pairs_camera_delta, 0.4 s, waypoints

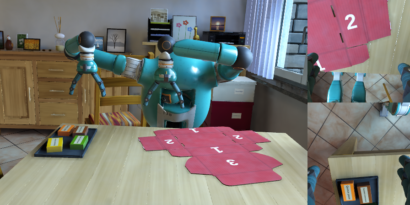R -300 -46 1319, -4 97 23, 100 4 -2, 126, tips 0 -75 146, 12 74 147, -12 74 147. L 42 4 1184, -3 97 24, -100 -4 2, 126, tips 0 75 145, 12 -74 147, -12 -74 147. Base. Camera 422, 3 -97 -24

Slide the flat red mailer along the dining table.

R: position x=+2 y=+1 z=-2 rotation rx=+0.0 ry=-1.0 rz=-0.2 grip=-4 thumb thumb_x=+0 thumb_y=+7 thumb_z=+0 index index_x=+0 index_y=-7 index_z=+0 middle middle_x=+0 middle_y=-7 middle_z=+0 | L: position x=+11 y=+3 z=+0 rotation rx=+0.0 ry=-0.5 rz=-0.1 grip=-5 thumb thumb_x=+0 thumb_y=-8 thumb_z=+0 index index_x=+0 index_y=+8 index_z=+0 middle middle_x=+0 middle_y=+8 middle_z=+0 | base forward=+0 left=+0 turn_left=+0.0
